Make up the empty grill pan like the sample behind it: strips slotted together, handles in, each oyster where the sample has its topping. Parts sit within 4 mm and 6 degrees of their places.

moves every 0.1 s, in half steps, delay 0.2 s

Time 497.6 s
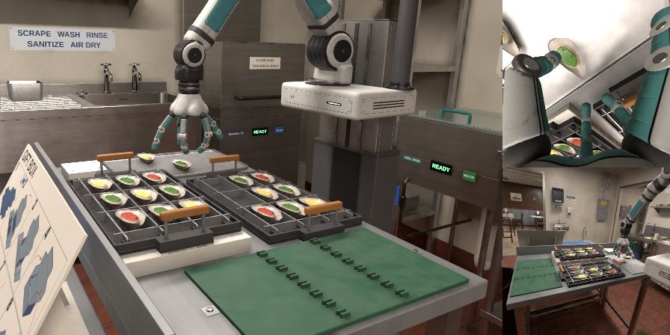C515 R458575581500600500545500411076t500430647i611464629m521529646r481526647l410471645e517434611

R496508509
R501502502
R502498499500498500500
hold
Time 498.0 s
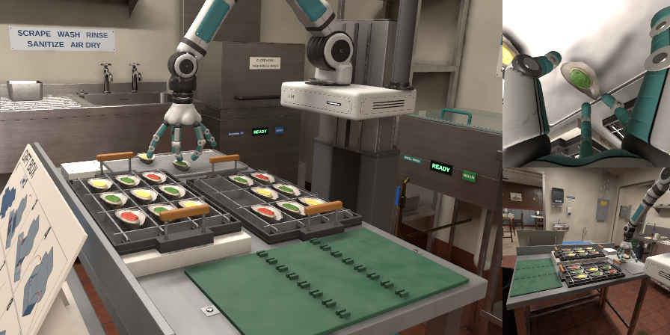C515 R454581588500600500545500411076t500430647i611464629m521529646r481526647l410471645e511438612

R501498502
Rm502502500r499502500l493498496
hold
hold
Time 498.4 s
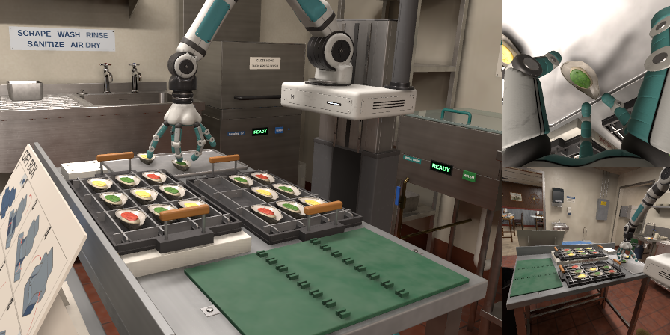C515 R454581587500600500546500411076t500430647i611464629m521529646r481526647l410471645e511438612

hold
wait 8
R503500501
hold
hold
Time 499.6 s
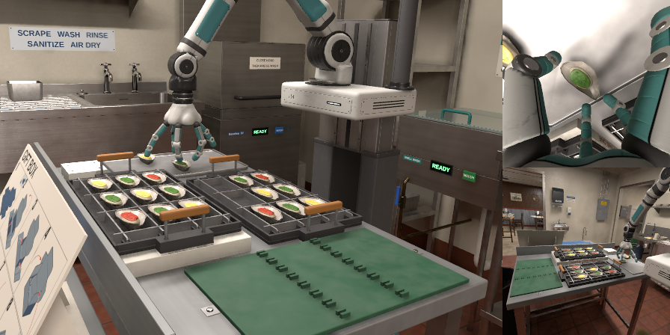C515 R454581587500600500546500411079t500430647i611464629m523531647r480528647l404469641e511438612

hold
R502502499
R501510497
R502522499
R501530502
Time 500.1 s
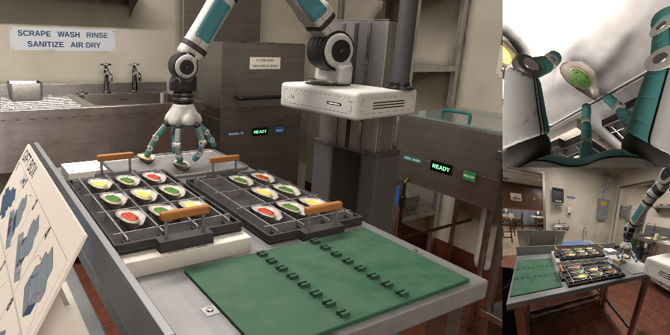C515 R454582587500600500546500411079t500430647i611464629m523531647r480528647l404469641e511438612

R501526502
R501514502
R501504502
R501500502
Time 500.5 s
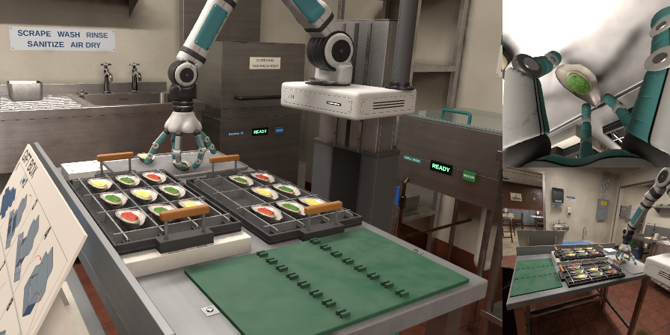C515 R454587587500600500546500411079t500430647i611464629m523531647r480528647l404469641e508441610

hold
hold
Rt500510500m498497501r502497501
hold
Rt500509500m497497501r502497501
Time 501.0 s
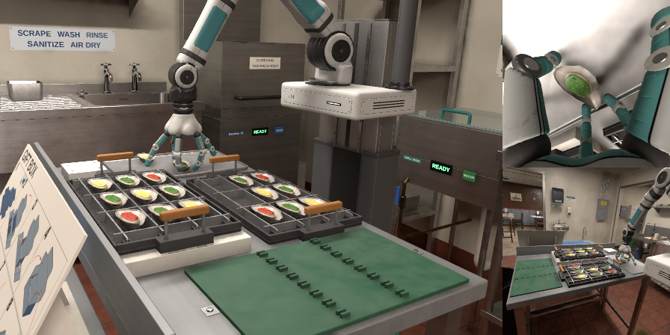C515 R454588587500600500546500411079t500430647i611464629m523531647r480528647l404469641e507442610

Rt500504500m497496500r503495500
Rm496495500r504495499
Rm496495499r504494499
Rt500502499m495494498r505494497
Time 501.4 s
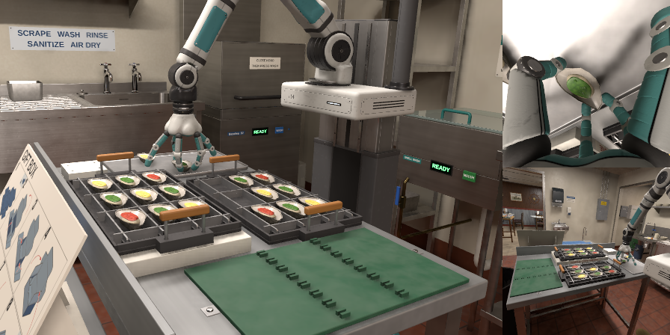C515 R454588587500600500546500411067t500440647i611464629m520528648r482524648l404469641e507441610

Rt500504499m494493497r506493497
Rt500506499m493494497r507494497
Rt500507499r507494497
Rt500509500m492495497r508495497
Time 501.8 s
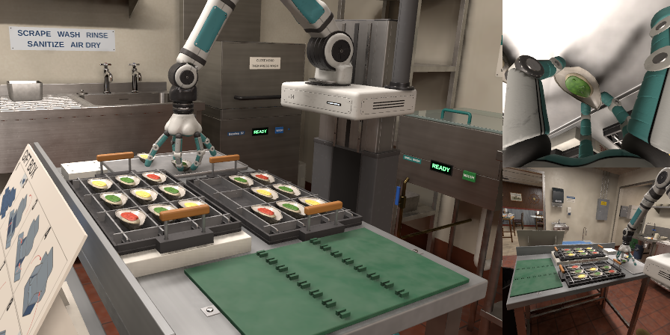C515 R454588587500600500546500411064t500439646i611464629m519525647r483521648l404469641e507442610

Rt500510500m491496497
R501496502
R501490502
R503480501
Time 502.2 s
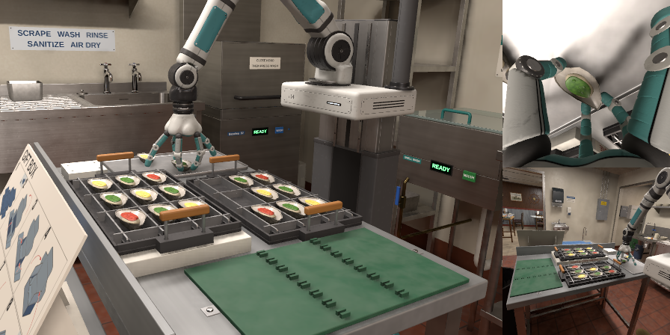C515 R454588587500600500546500411063t500440646i611464629m519526647r483522648l404469641e507442610

R506458491
R517438478500502500500
R532426449501502502500
R550428422503502501500
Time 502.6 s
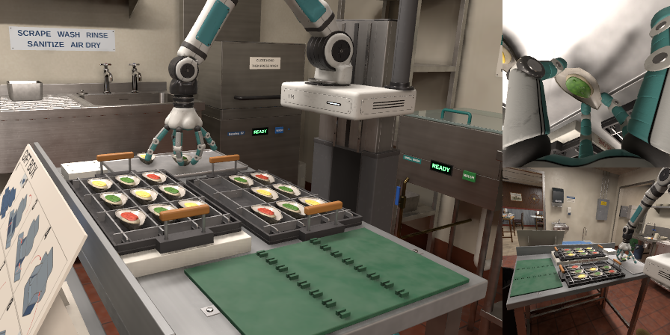C515 R455582585500600500546500411063t500441646i611464629m519526648r483522648l404469641e510439611

R563442397504504502500
R572462385504504502500
R575480378503504501500
R577492377503504501500
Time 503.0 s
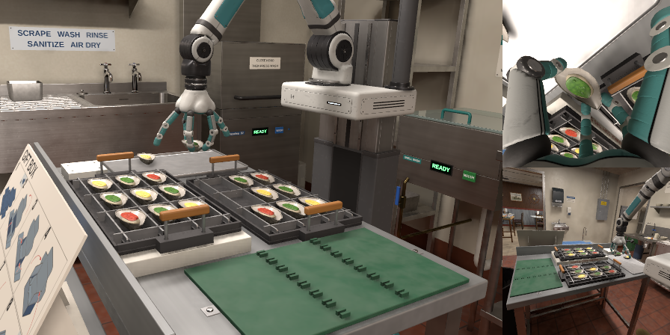C515 R466568566498600502544503410063t500441646i611464629m518526648r483522648l404469641e523432607

R577500377503504501500
R577506377503504501500
R576520380501506502500
R572536385501506502500
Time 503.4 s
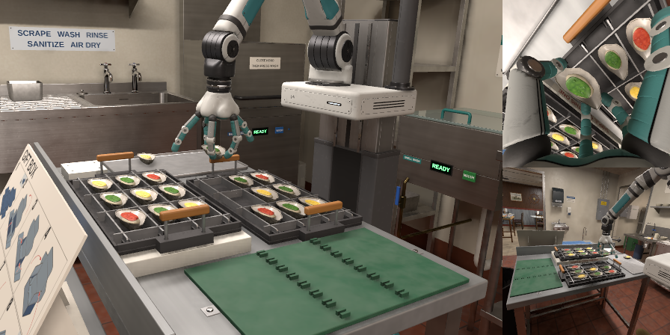C515 R482567539497600506541507409063t500441646i611464629m518526648r483522648l404469641e530434595

R560552404501504502500
R546556427
R528542457500500500500
R512522481
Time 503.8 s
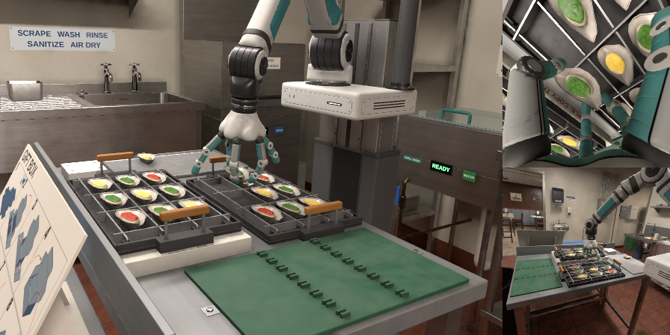C515 R496576515495600509537510408063t500441646i611464629m518526648r483522648l404469641e534443579

R502508496
hold
hold
hold
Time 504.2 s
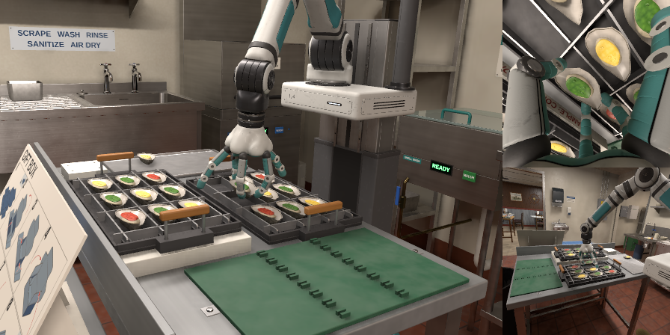C515 R499581511495600509537510408063t500441646i611464629m518526648r483522648l404469641e534449573

hold
hold
R500496504
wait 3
R500504504
R501512506498498501500
R501516506
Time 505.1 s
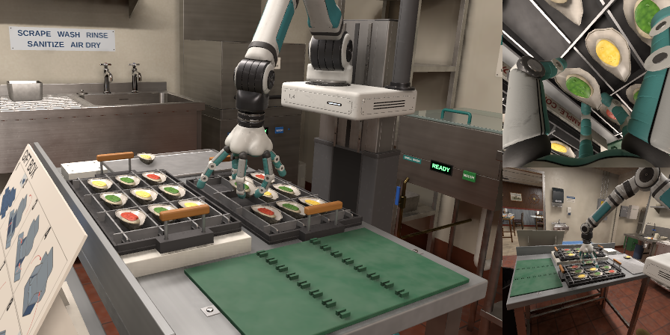C515 R499581511496600508537509408063t500441646i611464629m518526648r483522648l404469641e534449573

R500516504
R499512503
R499508503
hold
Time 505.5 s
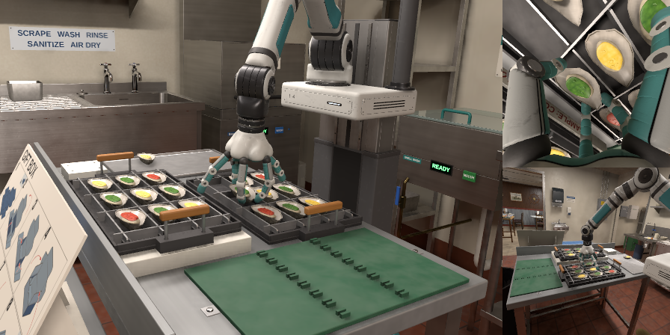C515 R499585511495600508538509408063t500441646i611464629m518526648r483522648l404469641e533450572

hold
hold
R501496502501500502500t500487499m500499500r500499500
Rt500486499m500499500r500499500
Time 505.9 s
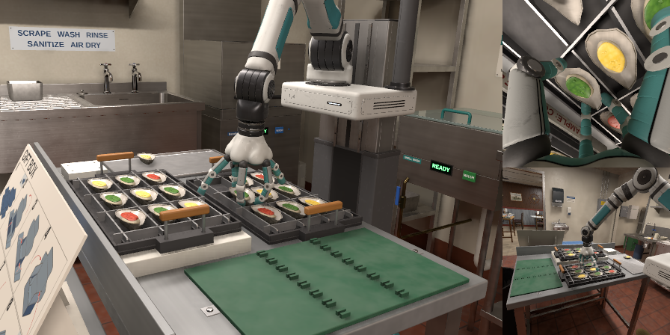C515 R499586512495600508538509408063t500441646i611464629m518526648r483522648l404469641e533451572

Rt500486499m499500500r501500500
Rt500492499m500501500r500501500
Rt500500501
Rt500504501
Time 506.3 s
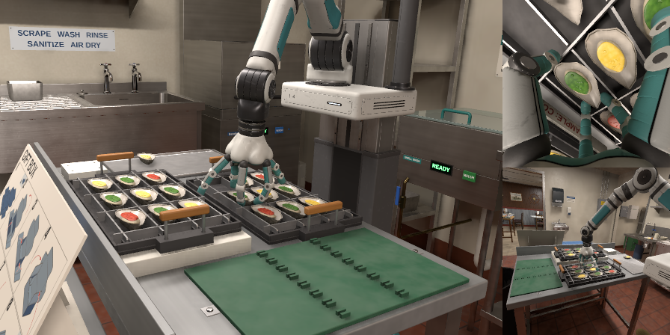C515 R499586511494599508538510408072t500427646i611464629m518526648r483522648l404469641e533451572

hold
hold
hold
R499490503t500501500
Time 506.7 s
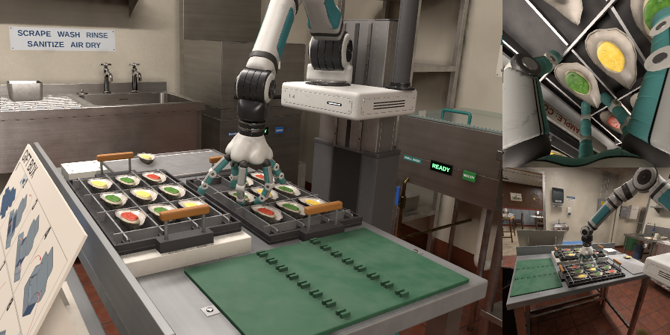C515 R499586511494599508538510408071t500430646i611464629m519527648r483522648l404469641e533451572

R498480504
R495460510
R487444520
R467448542497500499500m499499500
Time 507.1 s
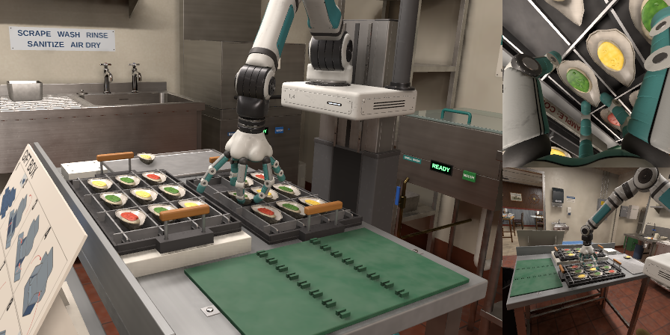C515 R498583512494599509538510408071t500431646i611464629m519527648r483522648l404469641e534450572

R448466568m500500499r500501499
R428482589498498497500m501501499
R414494605r499502499
R408498614497500499500
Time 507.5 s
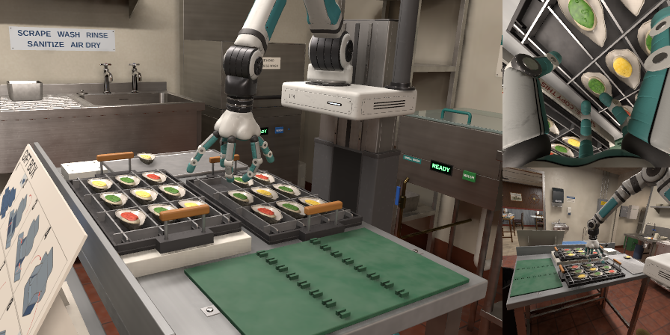C515 R490574522495600507538508408070t500431646i611464629m519526647r483523648l404469641e532442581

R407498616497500499500m501501500
R407498616497498499500
R407498616499498498500
R407498616499500498500
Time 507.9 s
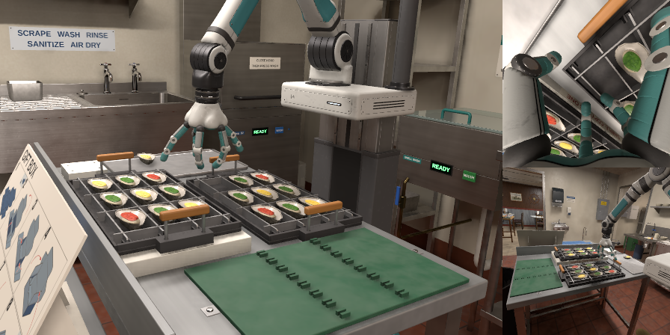C515 R470574547497600504539505408073t500431646i611464629m520528647r482524647l404469641e524438593

R407498616497500499500
R406502615
R406506615499498498500
R408516614499498498500
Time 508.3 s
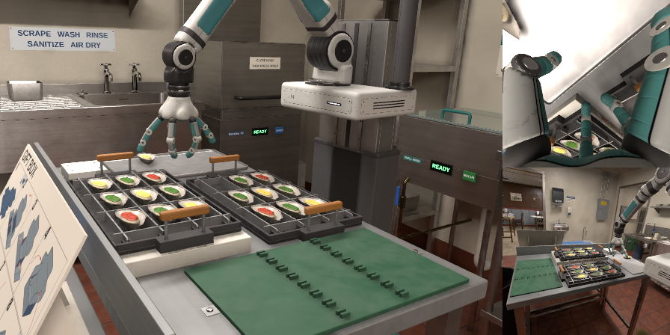C515 R450574572498600502540502408073t500431646i611464629m520528647r482524647l404469641e515438605

R413522610497500499500
R428526592
R444524570500500500500
R467516542
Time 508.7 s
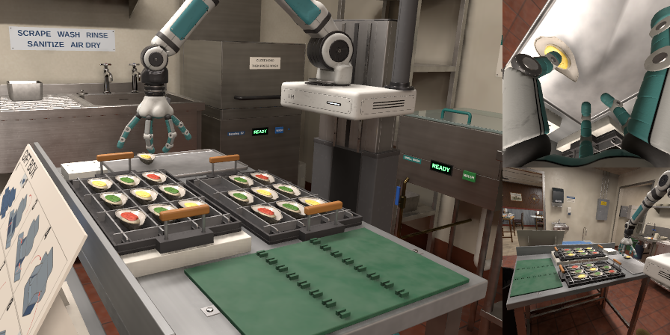C515 R431578596500600500541500409073t500431646i611464629m520528647r482524647l404469641e503443616

R485506521
hold
hold
hold
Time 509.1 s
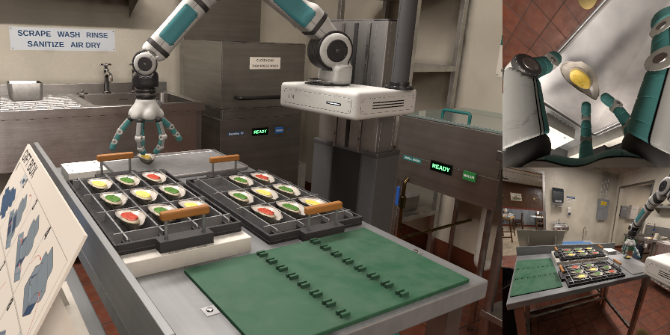C515 R424581604500600500541500409073t500431646i611464629m520528647r482524647l404469641e497448620

hold
hold
R503500498
hold
hold
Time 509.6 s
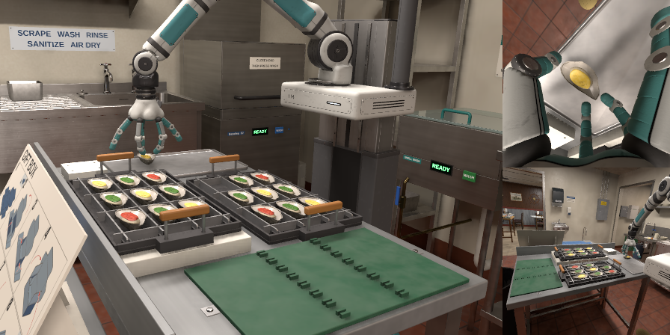C515 R425581604500600500541500409073t500431646i611464629m520528647r482524647l404469641e497448620

hold
Rm503503500r498504500
hold
hold
hold
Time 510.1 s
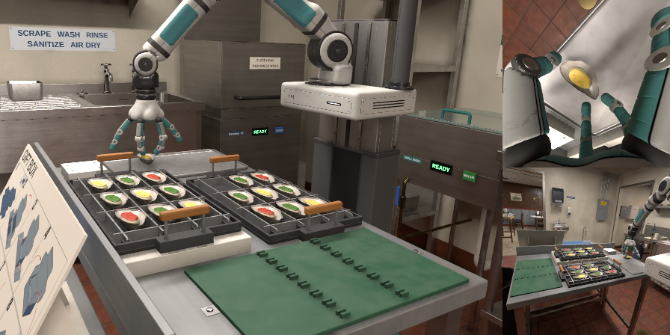C515 R425581604500600500541500409075t500431646i611464629m521529647r481526647l404469641e497448620

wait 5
R501502502500498500500
R500510500
R500522500500498500500
R502528499
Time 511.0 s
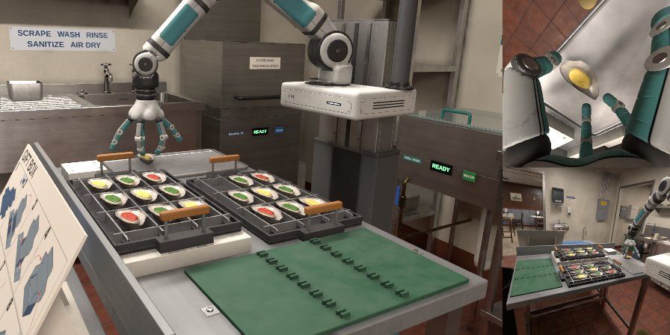C515 R425582604500600500542500409079t500431646i611464629m523531647r480528647l404469641e497449620

R503524501
R503514501
R501504502
R501500502
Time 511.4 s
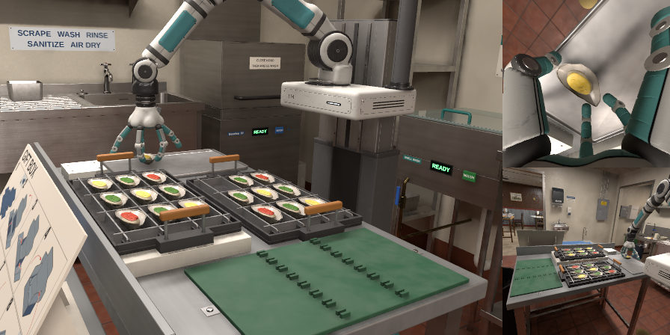C515 R425587603500600500542500409079t500431646i611464629m523531647r480528647l404469641e495452619

hold
hold
Rt500510500m497497501r502497501
hold
Rm497496501r502496501
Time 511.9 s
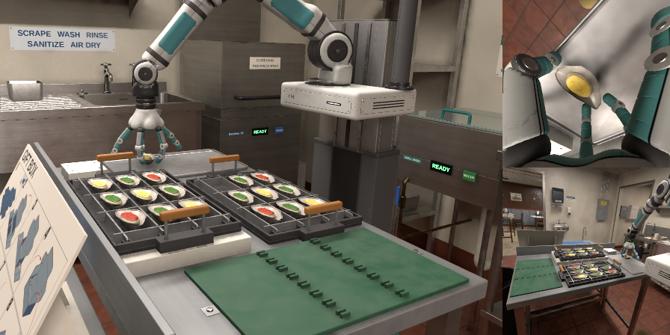C515 R425588604500600500542500409079t500431646i611464629m523531647r480528647l404469641e494452619

Rt500504500m496495499r503495499
Rm496494499r504494499
Rt500503500m495493498r505494498
Rt500504500m495493497r505494497
Rt500506500m494493497r506494497
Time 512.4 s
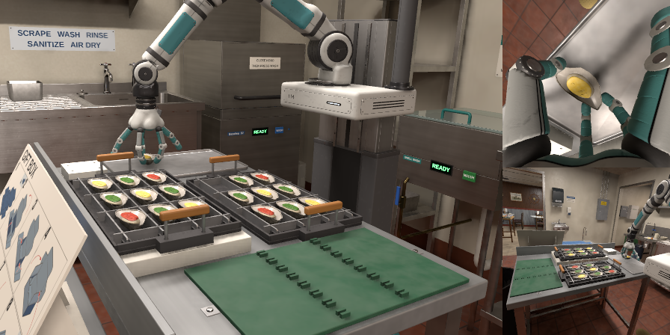C515 R425588604500600500542500409066t500439647i611464629m520527648r482524648l404469641e494452619

Rt500507500r507494497
Rt500509500m493494497r507494497
Rt500510500m492495497r508495497
hold
R501496502
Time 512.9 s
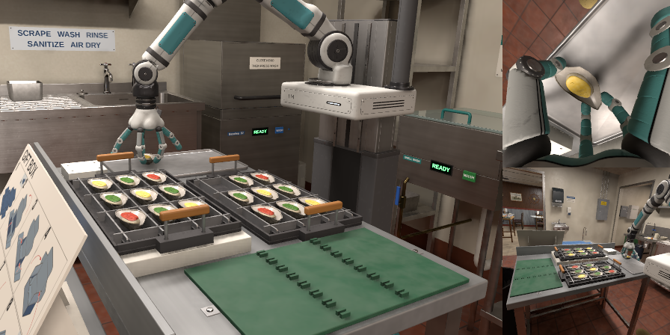C515 R425588604500600500542500409064t500440647i611464629m520525647r483522648l404469641e494452619

R501488502
R503478501
R510456494
R519436481
R537432458501500502500
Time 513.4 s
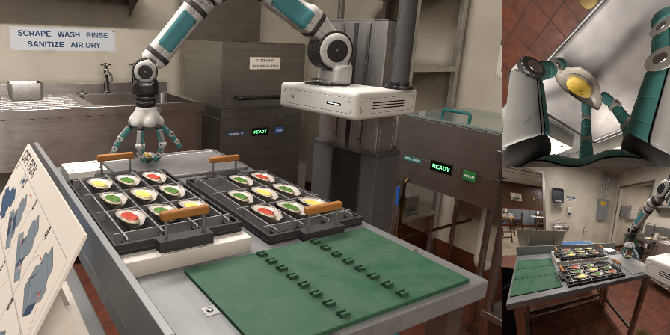C515 R425586604500600500542500409064t500441647i611464629m519526648r483523648l404469641e495451620

R561446436501502502500
R583466411504502502500
R597486398504502502500
R603496389503502501500
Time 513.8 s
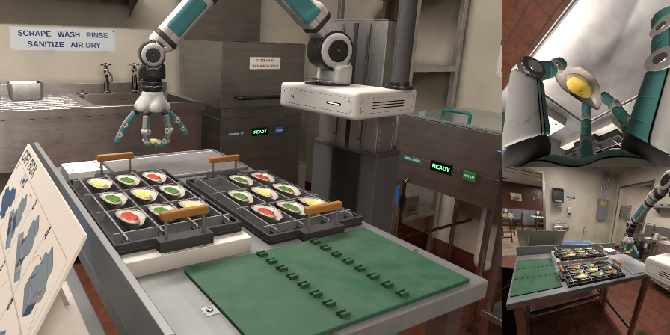C515 R432573595499600501542501409064t500441647i611464629m519526648r483523648l404469641e505442617

R604498391503502501500
R604498391503504501500
R604500391503504501500
R601502390503502501500
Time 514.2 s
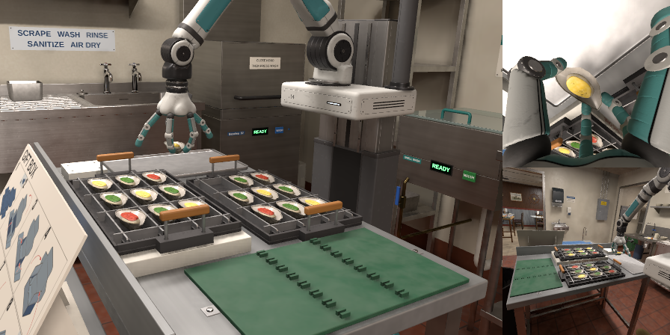C515 R453572571497600504540505409064t500441647i611464629m519526648r483523648l404469641e516436606

R597510395503502501500
R583526413503502501500
R564540432
R539538460500500500500
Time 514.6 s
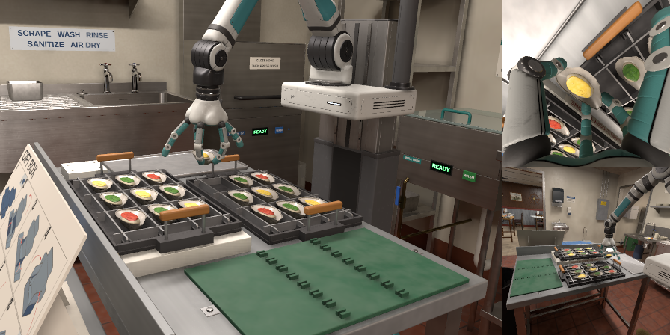C515 R475573547496600508538509408064t500441647i611464629m519526648r483523648l404469641e526437594

R519524481
R507508496
hold
hold
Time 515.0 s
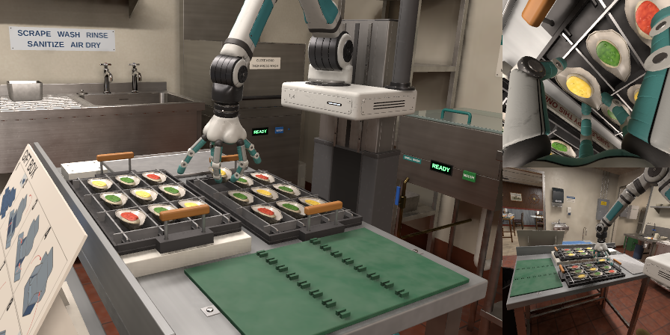C515 R484580536495599509537510408064t500441647i611464629m519526648r484523648l404469641e527441585

hold
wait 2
R499498506
hold
hold
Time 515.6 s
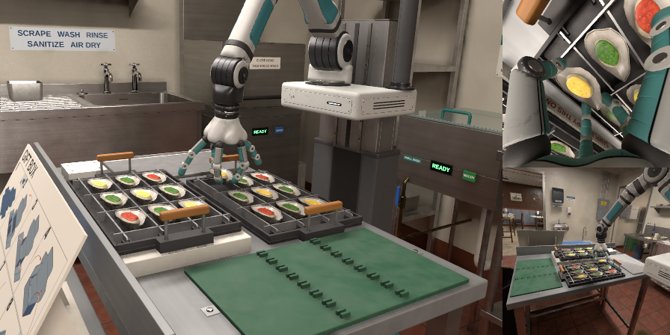C515 R485581536496600508538510408064t500441647i611464629m519526648r484523648l404469641e527442585

hold
R500504504499500503500
R500512504498498504500
R502518503498498504500
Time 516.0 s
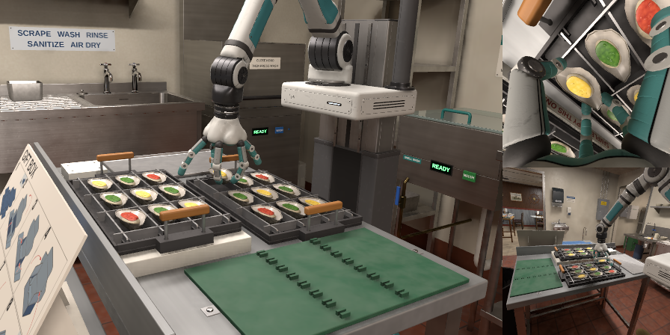C515 R484581536495600508537510408064t500441647i611464629m519526648r484523648l404469641e527442585

R501518502
R500514504
R499508503
hold
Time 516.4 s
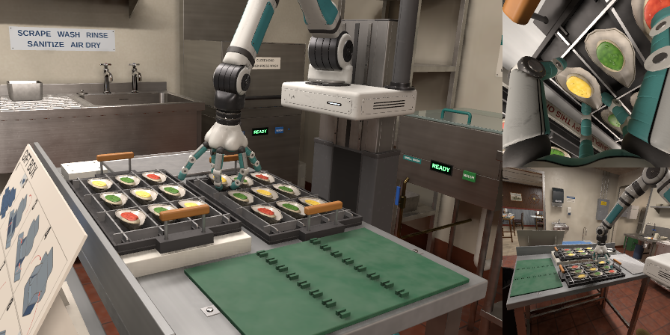C515 R485585536493599507538510408064t500441647i611464629m519526648r484523648l404469641e527443584

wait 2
Rt500489499m502503500r500499500
Rt500486499m503504500r500499500
Rt500486499r501500500
Rr500501500
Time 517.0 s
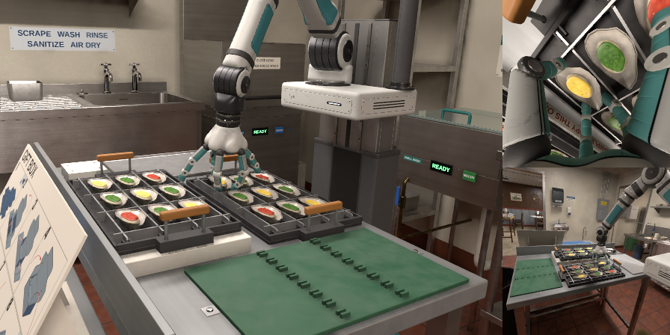C515 R484586536493599507538509408065t500439647i611464629m520526648r483523648l404469641e526444583

Rt500502501m499500500
Rt500505501m499499500
Rt500506501
Rr499501499
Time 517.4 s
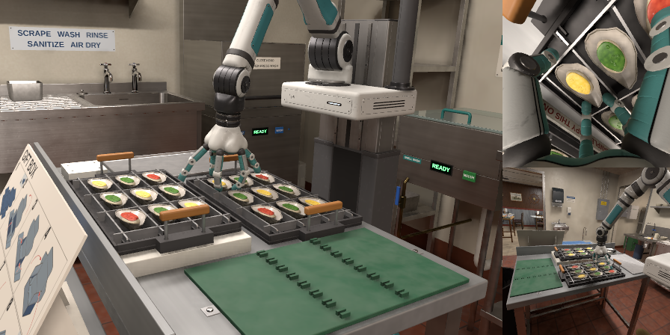C515 R484586536493599507538509408076t500426646i611464629m522530648r484523648l404469641e526444583

Rm500500499r498502499
Rm500501499
hold
hold
R500492504
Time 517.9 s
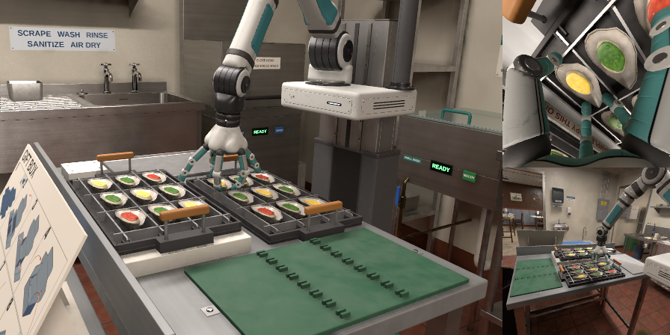C515 R484586536493599507538509408073t500432647i611464629m521529647r482525647l404469641e526444583

R500482504
R500460504
R500442507
R500430523500498500500
